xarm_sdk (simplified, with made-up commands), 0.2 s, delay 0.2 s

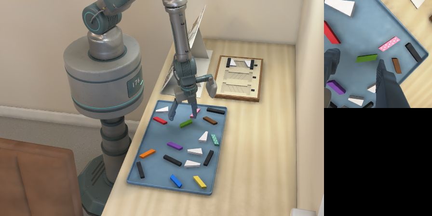R 460 -71 833, 9 7 -99, 84 53 11, 85. Base. Camera 958 -1368 1992, -35 70 -63, 91 41 -5
arm.set_servo_cartesian([460.3, -70.8, 833.4, 173.5, -0.9, 122.7])
arm.set_gripper_position(801)
base.move(0.0, 0.0, 0.0)

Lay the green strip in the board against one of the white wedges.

arm.set_servo_cartesian([460.2, -72.4, 832.2, 173.3, -0.5, 122.2])
base.move(0.0, 0.2, 0.0)
